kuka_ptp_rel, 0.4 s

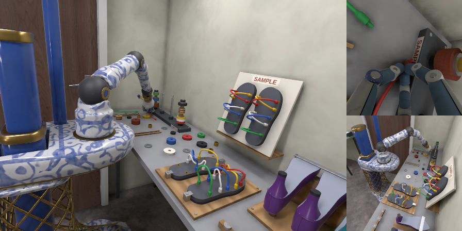R joints -42 64 8 70 25 7 21, 541 563 26, 34 56 -75, 93 -13 33, 3, tips 0 -9 148, 7 4 148, -9 6 149. Torso joints 536. Base. Camera -50 -770 451, 50 82 -29, 86 -50 9

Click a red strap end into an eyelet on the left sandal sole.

PTP_REL {A1 -1.04, A2 -4.19, A3 -1.59, A4 2.40, A5 0.37, A6 1.79, A7 1.32}
GRIP(29.8)
SET_thumb({thumb_x 0.0, thumb_y 25.5, thumb_z -19.9})
SET_index({index_x -34.1, index_y -19.9, index_z -30.2})
SET_middle({middle_x 30.4, middle_y -17.6, middle_z -31.2})
